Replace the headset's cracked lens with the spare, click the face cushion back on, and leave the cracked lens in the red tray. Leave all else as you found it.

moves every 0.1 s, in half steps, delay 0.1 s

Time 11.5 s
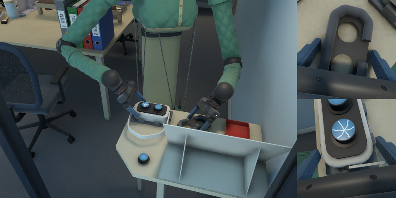C539 R491702488567572482475499403110e374668595 L555710467443580480466500594096e634696592

hold
hold
R498480504e502502496 L502480501
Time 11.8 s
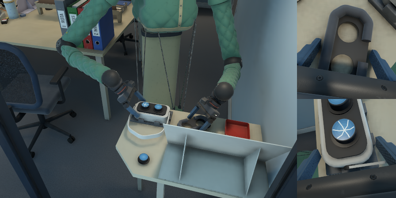C539 R491702488567572482475499403110e374668595 L555710467443580480466500594096e634696592

R494460503 L502458501e507492481
R493436501 L498430504e508490472
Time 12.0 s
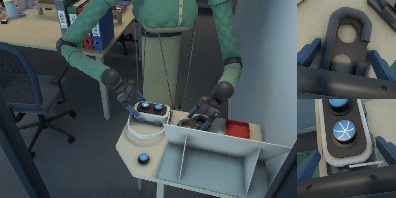C539 R491699488567572482475499403110e374668595 L555708467443580480466500594096e634696591

R496422491502502501493 L487412507500500500493e500492466
R502438458503502504500 L457418514e480498465
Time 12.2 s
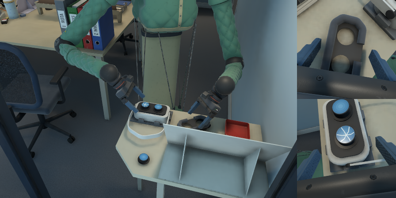C539 R490692487567572482475499403110e372666594 L554700467443580479466500594096e635694589

R505470421503504508486 L427440523500500500486e461504471
R510494399503506508500 L407460528
